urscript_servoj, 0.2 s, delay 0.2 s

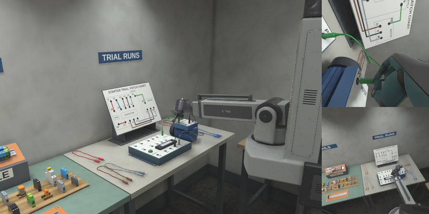R joints 15 84 28 -62 -50 27, 608 -311 163, -16 -70 -70, 88 -42 22, 0, tips 14 44 100, 20 53 102, 7 33 71, -8 29 64, -17 31 57. Torso joints 705. Base. Camera 34 1213 667, 41 -88 -26, -91 -42 -1
servoj([0.2669, 1.4582, 0.028, -1.0885, -0.8708, 0.4769])
rq_move(255)
set_thumb([0.014, 0.044, 0.100])
set_index([0.020, 0.053, 0.102])
set_middle([0.007, 0.033, 0.071])
set_ring([-0.008, 0.029, 0.064])
set_little([-0.017, 0.031, 0.057])
set_torso([0.705])
set_base([0.000, 0.000, 0.0000])

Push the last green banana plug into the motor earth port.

servoj([0.2676, 1.4329, 0.031, -1.1049, -0.8612, 0.5028])
set_thumb([0.019, 0.056, 0.093])
set_index([0.023, 0.040, 0.092])
set_middle([0.007, 0.033, 0.070])
set_ring([-0.008, 0.029, 0.063])
set_little([-0.016, 0.031, 0.058])
set_torso([0.704])
set_base([0.000, 0.000, 0.0002])
